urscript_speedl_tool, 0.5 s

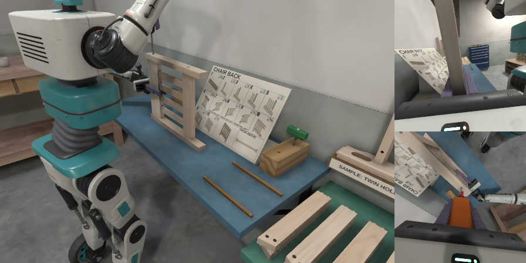R -192 123 1137, 7 97 24, -96 0 28, 42. L -162 401 1090, 61 0 -79, -79 0 -61, 20. Base. Camera 563, 0 49 87, 100 -1 0

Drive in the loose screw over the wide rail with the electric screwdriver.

speedl(in_tool([0.001, 0.000, 0.002, 0.00, 0.00, 0.00]), a=5) # right
rq_move(192) # right
speedl(in_tool([0.000, 0.000, 0.000, 0.00, 0.00, 0.00]), a=5) # left
rq_move(255) # left
set_base([0.000, 0.000, 0.000])
